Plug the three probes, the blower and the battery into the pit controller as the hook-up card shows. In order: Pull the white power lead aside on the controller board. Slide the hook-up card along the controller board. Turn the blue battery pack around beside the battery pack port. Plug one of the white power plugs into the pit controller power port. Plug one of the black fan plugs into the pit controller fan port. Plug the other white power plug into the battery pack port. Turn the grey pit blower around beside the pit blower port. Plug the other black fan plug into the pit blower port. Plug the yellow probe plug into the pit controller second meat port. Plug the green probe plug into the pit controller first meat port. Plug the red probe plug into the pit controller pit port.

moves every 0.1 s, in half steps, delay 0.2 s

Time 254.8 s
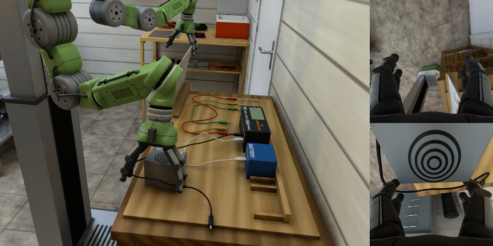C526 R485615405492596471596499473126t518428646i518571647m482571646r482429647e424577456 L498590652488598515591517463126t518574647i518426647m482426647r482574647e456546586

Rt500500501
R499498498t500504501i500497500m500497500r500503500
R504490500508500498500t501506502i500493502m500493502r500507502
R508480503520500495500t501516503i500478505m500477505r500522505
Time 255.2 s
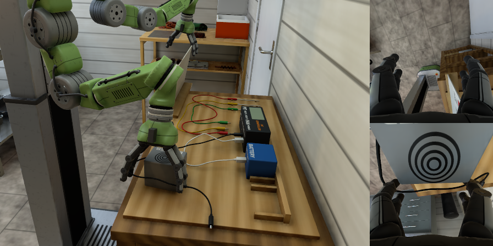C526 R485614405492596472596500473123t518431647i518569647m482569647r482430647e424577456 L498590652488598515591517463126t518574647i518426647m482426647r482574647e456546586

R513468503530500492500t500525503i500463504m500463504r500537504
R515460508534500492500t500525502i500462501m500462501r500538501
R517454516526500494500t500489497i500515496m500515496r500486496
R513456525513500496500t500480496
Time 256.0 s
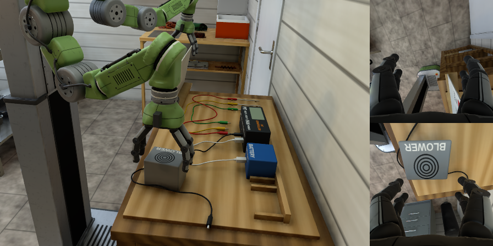C526 R490601411499600494596500473117t518433647i518566647m482565647r482436647e430568451 L498590652488598515591517463126t518574647i518426647m482426647r482574647e456546586

hold
R499500498t500505501i500498501m500499500r500501500
R497502508494500501500t500507501i500494501m500496500r500505500
R496504524488500504500t500506500i500494500
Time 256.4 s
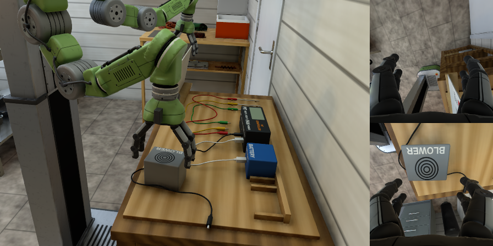C526 R491601412499600495596500473116t518434646i518566646m482566647r482434647e430568451 L498590652488598515591517463126t518574647i518426647m482426647r482574647e456546586

R496512542479500506500m500496500r500505500e480506523
R499520552472502507500i500498500m500497500e472502525
R501538547474500506500t500501501i500494501m500494501r500506501e474506520
R502552530482500505500t500498500i500499500m500500499r500501500e479512513
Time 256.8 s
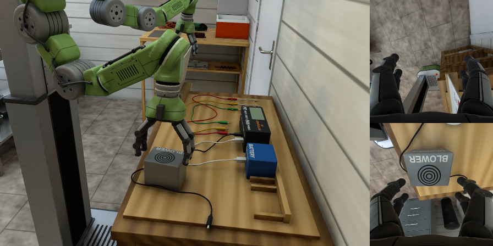C526 R490604419495598481596500472104t518440646i518560647m482561647r482440647e426569456 L498590652488598515591517463126t518574647i518426647m482426647r482574647e456545586

R501552515490500503500t500501500i500496500m500497500r500504500e487514506
R501540506i500502499m500501499r500498499
R498522501t500501500m500501500
R497508499500500500500
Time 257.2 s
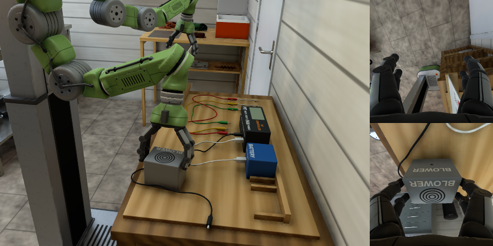C526 R491613423492596472596500472100t518441647i518557647m482558647r482443647e423571457 L498590652488598515591517463126t518574647i518426647m482426647r482574647e456546586

hold
hold
Rt500502500i500497500m500499500r500503500
Rt500506500i500494500m500496500r500506500
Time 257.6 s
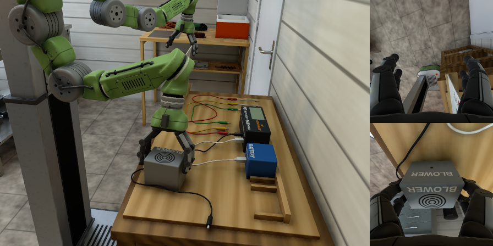C526 R491614423492596472596500472102t518441647i518559646m482560647r482441646e423572457 L498590652488598515591517463126t518574647i518426647m482426647r482574647e456546586

hold
Ri500499500m500495500r500506500
R497500499m500495500r500506501
Rt500497500m500499500r500501501
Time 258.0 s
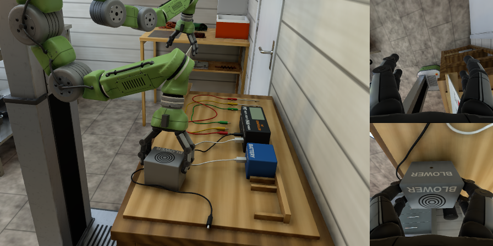C526 R491614423492596472596500472095t518445647i518557646m482556646r482447647e423572457 L498590652488598515591517463126t518574647i518426647m482426647r482574647e456546586

Rt500505501i500485501m500488501r500513501
Rt500516500i500470499m500473499r500528498
Rt500526499i500457495m500459496r500541494
Rr500541494
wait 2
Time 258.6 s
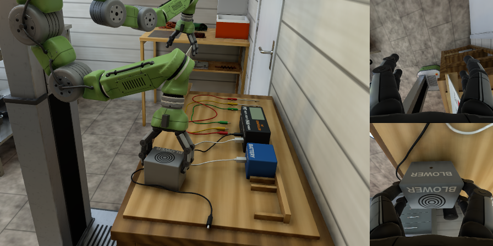C526 R491614423492596472596500472090t518448647i518553646m482553647r482448647e423572457 L498590652488598515591517463126t518574647i518426647m482426647r482574647e456546586

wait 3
R497490499
R498478501
R502460499499496498500
R506448499499492498500
R520448495499480498500
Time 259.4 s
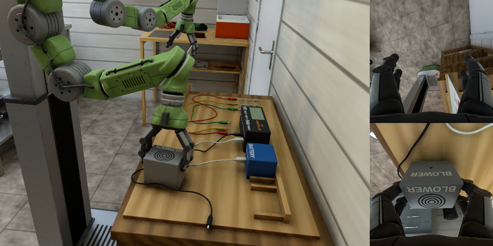C526 R491611423492596472596500473090t518448647i518553647m482553647r482448647e423571457 L498590652488598515591517463126t518574647i518426647m482426647r482574647e456546586

R535458489500466500500
R552466483500452500500
R563468479500442500500
R571468476500436500500
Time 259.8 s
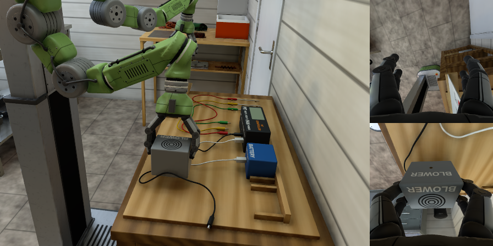C526 R500602421500596471600500501090t518448647i518553647m482553647r482448647e428568456 L498590652488598515591517463126t518574647i518426647m482426647r482574647e456546586

R570466474499434498500
R569466472499434498500
R569466472501434497500
R570466469502434499500
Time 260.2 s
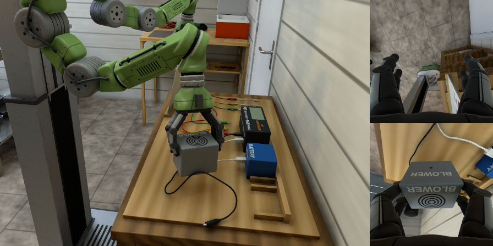C526 R514597417512596473591500541090t518448647i518553647m482553647r482448647e437566453 L498590652488598515591517463126t518574647i518426647m482426647r482574647e456546586

R571464469499434498500
R573464468499434498500
R573466468501436497500
R573466468501436497500
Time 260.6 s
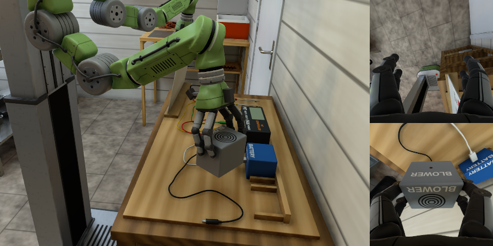C526 R529591411522596482563500578090t518448647i518553647m482553647r482448647e449561447 L498590652488598515591517463126t518574647i518426647m482426647r482574647e456546586

R572466466499438498500
R562472471499446498500
R549480478501458497500
R533502486502474499500
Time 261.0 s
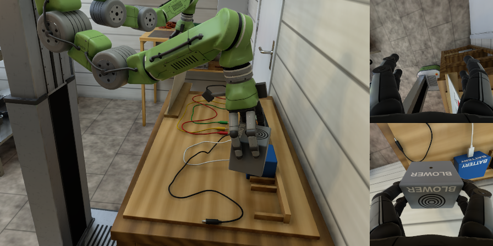C526 R546585404528596494520500598090t518448647i518553647m482553647r482448647e461553439 L498590652488598515591517463126t518574647i518426647m482426647r482574647e456546586

R521524492499488498500
R513544498499496498500
R510550502
R511550499
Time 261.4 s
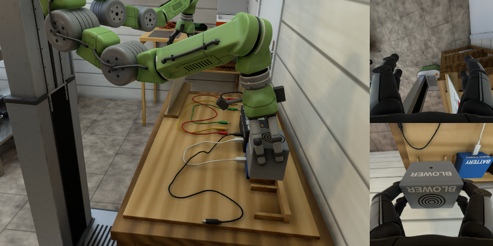C526 R551590402529596497511500599090t518448647i518553647m482553647r482448647e465552436 L498590652488598515591517463126t518574647i518426647m482426647r482574647e456546586

R511550499
R507544501
R504532500
R500516500
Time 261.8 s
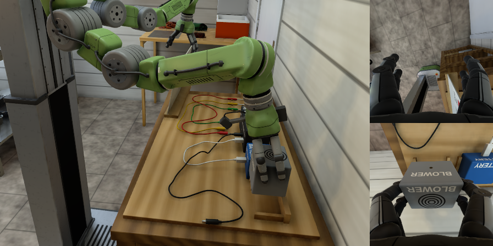C526 R554601402529596497511500599090t518448647i518553647m482553647r482448647e466554436 L498590652488598515591517463126t518574647i518426647m482426647r482574647e456546586

hold
R496496502500500500500
hold
hold
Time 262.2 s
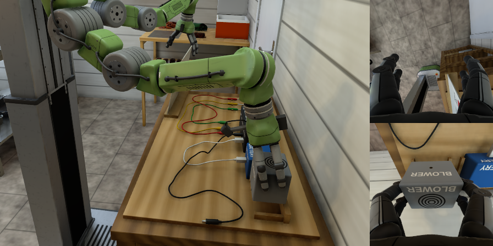C526 R554603402529596497511500599090t518448647i518553647m482553647r482448647e466554436 L498590652488598515591517463126t518574647i518426647m482426647r482574647e456546586

hold
R496504500
R494512501
R489522501500498500500
R491522500
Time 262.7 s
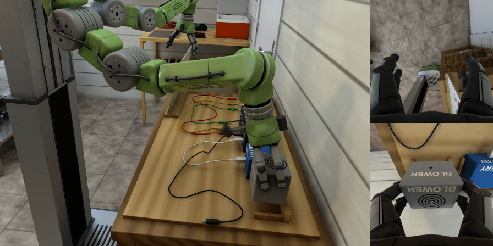C526 R554605402529596497511500599090t518448647i518553647m482553647r482448647e466555436 L498590652488598515591517463126t518574647i518426647m482426647r482574647e456546586

R492522502500498500500
R496518500
R496516502
R497514499
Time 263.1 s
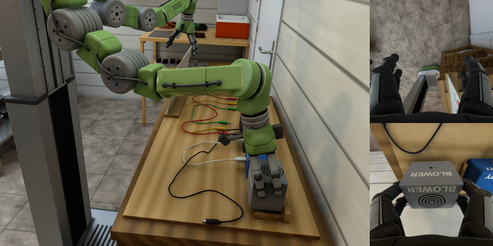C526 R553610402529596497510500599090t518448647i518553647m482553647r482448647e464557437 L498590652488598515591517463126t518574647i518426647m482426647r482574647e456546586

R498514501
R500510500
R504504500
R504500500
